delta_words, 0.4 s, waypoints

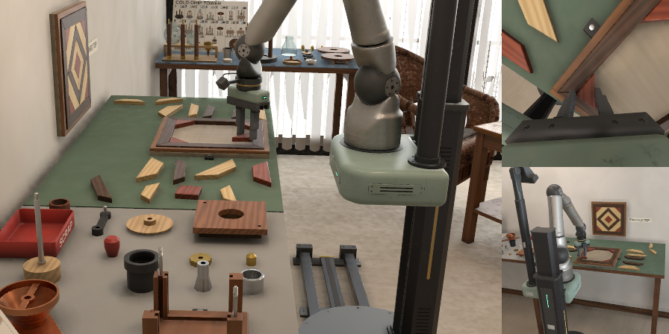R 5 517 1754, 0 100 0, -72 0 69, 36. Base. Camera 569, 1 33 94, 100 -3 0

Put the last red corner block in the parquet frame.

R left 1 down 1 away 4 tipaway 0 close 36 B500500500
